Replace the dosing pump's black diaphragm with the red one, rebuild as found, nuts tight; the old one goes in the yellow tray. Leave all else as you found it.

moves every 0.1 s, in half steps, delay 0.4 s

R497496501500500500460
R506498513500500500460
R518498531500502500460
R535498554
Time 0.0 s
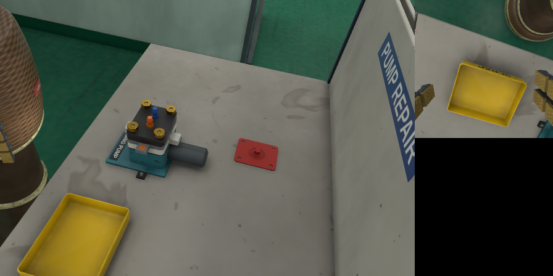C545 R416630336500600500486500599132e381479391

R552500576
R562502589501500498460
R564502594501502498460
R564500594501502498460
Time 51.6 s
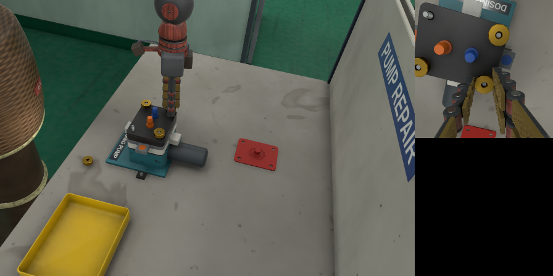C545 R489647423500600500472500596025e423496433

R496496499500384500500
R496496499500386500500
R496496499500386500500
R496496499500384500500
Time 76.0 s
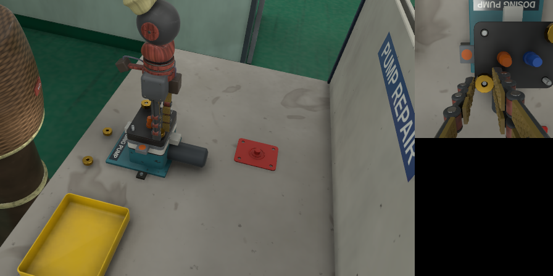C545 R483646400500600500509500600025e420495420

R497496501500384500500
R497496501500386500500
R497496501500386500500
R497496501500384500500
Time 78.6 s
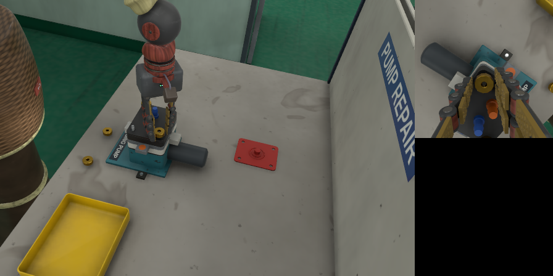C545 R483646401500600500402500480032e420495420

R497496501500616500500
R497496501500614500500
R497498503500614500500
R497498501500616500500
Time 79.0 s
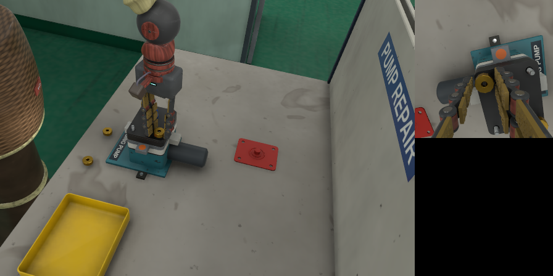C545 R483646401500600500419500559032e420495420

R497496501500616500500
R497496501500614500500
R497496501500614500500
R497496503500616500500
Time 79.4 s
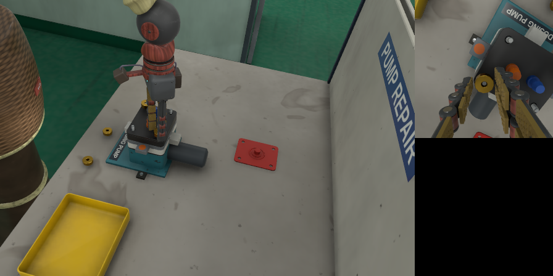C545 R483646400500600500479500598032e419495421

R497496503500616500500
R497496503500614500500
R497498501500614500500
R497498501500616500500
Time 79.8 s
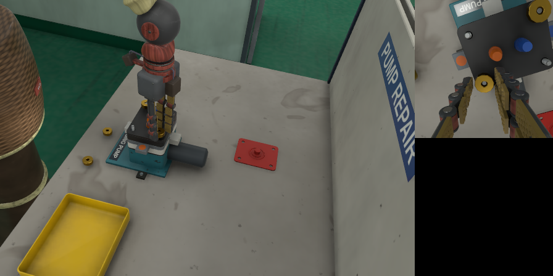C545 R483646400500600500566500575032e420495420

R499496502500616500500
R499496502500614500500
R497496501500614500500
R497498503500616500500
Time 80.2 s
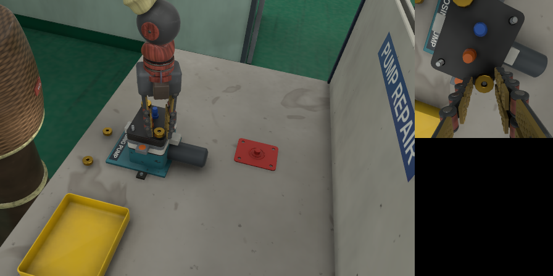C545 R483647400500600500600500502032e420496420

R497496503498616499487
R497496501498614499500
R499496502500606500500
R499498502500568500500
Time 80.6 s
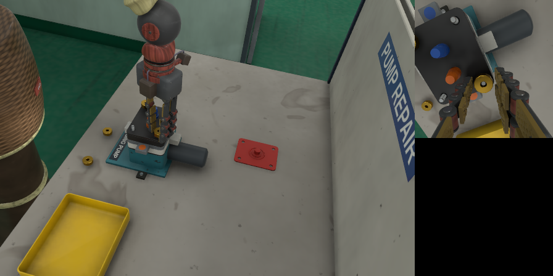C545 R483647400500600500576500435032e420496420

R497498501500528500500
hold
R497496501
hold
